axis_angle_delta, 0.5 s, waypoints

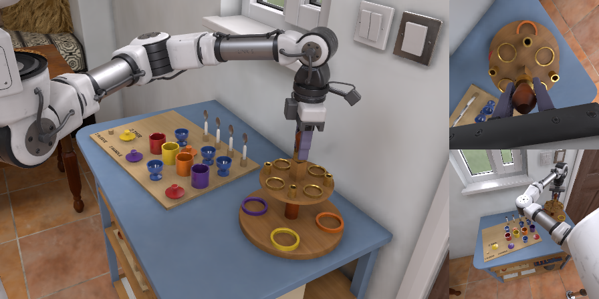R 733 -207 206, 0 0 -100, -66 -75 0, 31. Base. Camera 96 -630 644, 59 62 -51, 73 -68 3

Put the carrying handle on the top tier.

rotation: 0.00 0.00 -1.00 13.7; gripper: 4.3
base: 0.0 0.0 0.0
